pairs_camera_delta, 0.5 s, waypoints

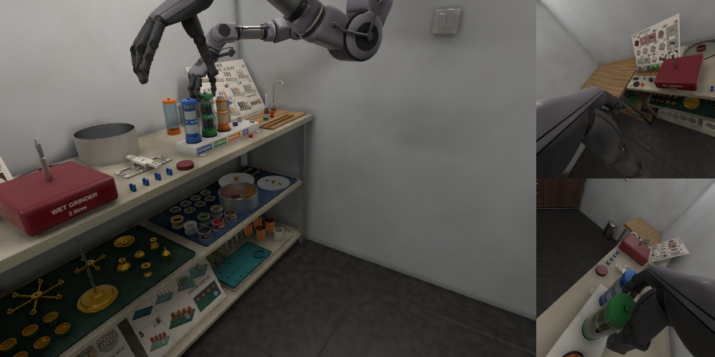R -239 -315 1244, 2 90 44, -57 37 -73, 72, tips 15 3 124, 24 90 125, 5 90 125, -11 40 66, -27 38 59. L -153 -183 563, 3 91 42, 94 -17 30, 96, tips 15 12 123, 26 -105 124, 5 -106 125, -16 -106 122, -40 -102 103. Base. Camera 1252, -3 -91 -42

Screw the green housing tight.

R: position x=-1 y=-1 z=+0 rotation rx=-2.2 ry=-26.5 rz=-13.1 grip=-26 thumb thumb_x=+0 thumb_y=+15 thumb_z=+0 index index_x=-1 index_y=-14 index_z=+0 middle middle_x=+0 middle_y=-14 middle_z=+0 ring ring_x=+0 ring_y=+0 ring_z=+0 little little_x=+0 little_y=+0 little_z=-1 | L: position x=+0 y=+0 z=-1 | base forward=+0 left=+0 turn_left=+0.0
